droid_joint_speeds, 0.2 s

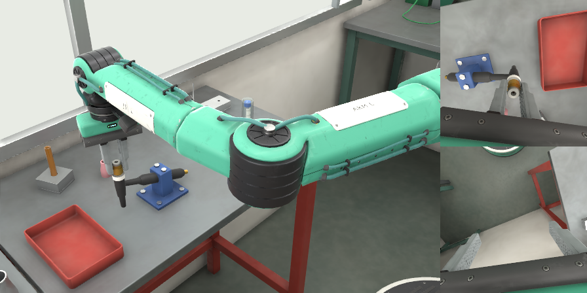R joints 113 16 -91 84 -69 97 -110, 578 1 311, 0 0 -100, 0 100 0, 110. L joints 95 90 -90 78 89 -94 -19, 453 747 136, 0 -1 -100, 12 99 -1, 20. Torso joints 576. Camera -323 984 698, 71 -44 -55, -54 -84 -2

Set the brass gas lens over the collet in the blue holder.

[0.00, 0.00, 0.00, 0.00, 0.00, 0.00, 0.00, 0.00, -0.11, 0.02, 0.12, 0.02, 0.01, 0.02, -2.06, 0.88, 0.000]
